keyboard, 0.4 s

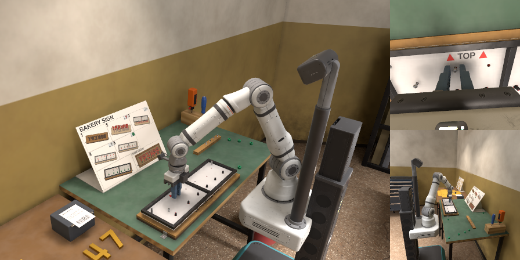R -27 890 1169, 1 100 0, 56 0 83, 18. Base. Camera 1762, 3 45 89, 100 -6 0

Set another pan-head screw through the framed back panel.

> d1 r22 w7
